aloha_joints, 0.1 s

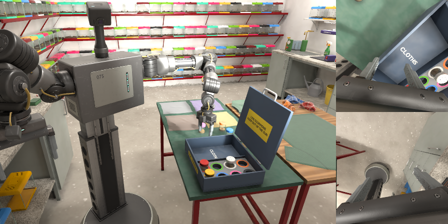R joints -28 138 28 101 -71 38 131, 474 -450 439, 0 0 -100, 0 -100 0, 110. L joints 94 73 -115 124 -71 -11 -131, 355 446 135, 0 0 -100, 100 -1 0, 67. Torso joints 797. Base. Camera 1060 -509 799, -67 62 -42, 68 73 0
[1.639, 1.269, -2.015, 2.170, -1.239, -0.196, -2.288, 0.61, -0.484, 2.407, 0.492, 1.757, -1.248, 0.671, 2.281, 1.00, 0.797, 0.000, 0.000, 0.000]

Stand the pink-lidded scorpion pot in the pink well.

[1.639, 1.432, -2.012, 2.185, -1.259, -0.206, -2.333, 0.62, -0.485, 2.406, 0.492, 1.756, -1.247, 0.671, 2.280, 1.00, 0.797, 0.000, 0.000, 0.000]
